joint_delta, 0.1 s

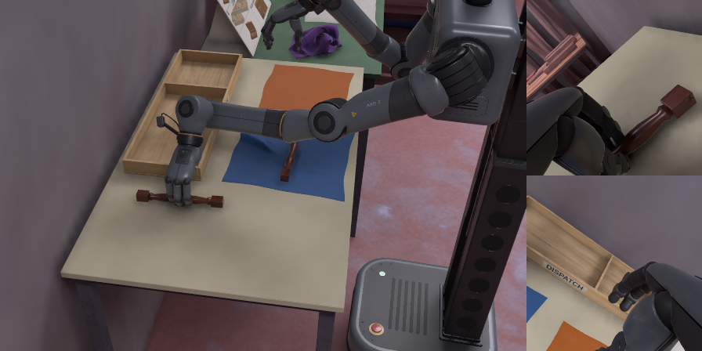R joints 14 16 -9 130 11 -101 22, 526 -210 197, 4 5 -100, 100 1 4, 60, tips 17 8 124, 27 85 125, 6 85 124, -16 86 121. L joints 54 6 -15 31 -16 -92 107, 690 286 19, 0 5 -100, -1 -100 -5, 11, tips 18 -30 124, 25 -58 124, 6 -57 125, -13 -56 122. Torso joints 697. Base. Camera 227 1426 1120, 16 -75 -65, -98 -21 0

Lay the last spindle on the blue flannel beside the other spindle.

R500500500500500500500499t500500500i500500500m500500500r500500500 L498501501503499500500489t501481494i499508497m500505498r500504498
